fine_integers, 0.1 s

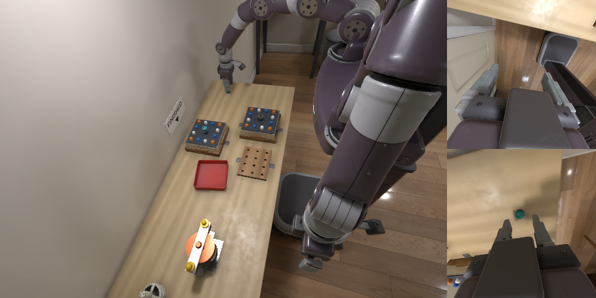R 557 -294 42, 0 0 -100, -2 -100 0, 46. L 138 470 245, 0 1 -100, 0 -100 -1, 94. Base. Camera 226 624 800, 26 -54 -80, -95 -27 -12
55682,-29424,4232,-31372,246,39,4616,13757,47018,24534,-31279,7,-27,9400,0,0,0

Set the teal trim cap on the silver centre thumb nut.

55921,-29851,3259,-31440,256,-60,4616,13746,47022,24513,-31285,7,-24,9400,12,-1,1
